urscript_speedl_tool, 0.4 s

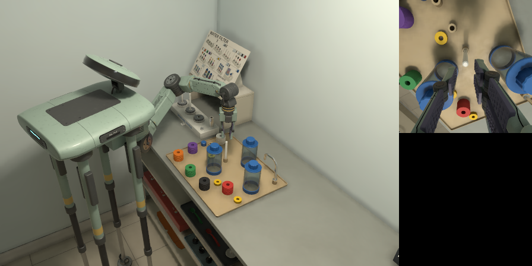R 139 1060 1510, 0 100 0, 100 0 1, 28. Base. Camera 1243, 0 57 82, 100 0 0

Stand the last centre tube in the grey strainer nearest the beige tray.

speedl(in_tool([0.005, 0.000, 0.071, 0.00, 0.00, 0.00]), a=5)
rq_move(196)
set_base([0.000, 0.000, 0.000])
